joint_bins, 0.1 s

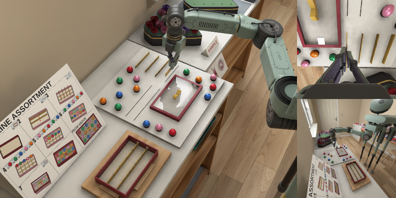R joints 66 95 -83 93 96 -97 -62, 738 -175 82, 0 0 -100, 100 0 0, 1. Torso joints 605. Base. Camera 221 900 1183, 34 -57 -75, -86 -51 0

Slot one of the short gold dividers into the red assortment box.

127 130 131 130 131 126 127 0 126 128 128 128
